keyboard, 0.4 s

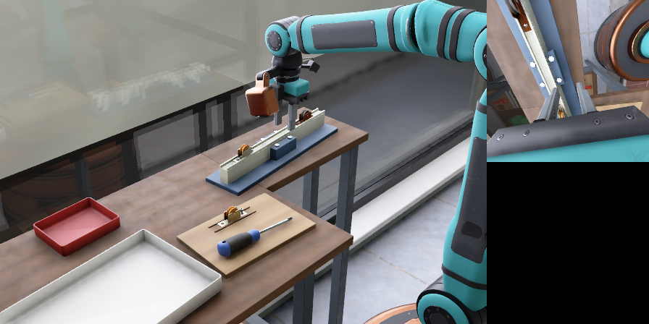R 95 695 1391, -1 100 -1, 72 0 -69, 34. Camera 817, -1 50 86, 100 1 0

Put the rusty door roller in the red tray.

> d42 f7 w95 q2
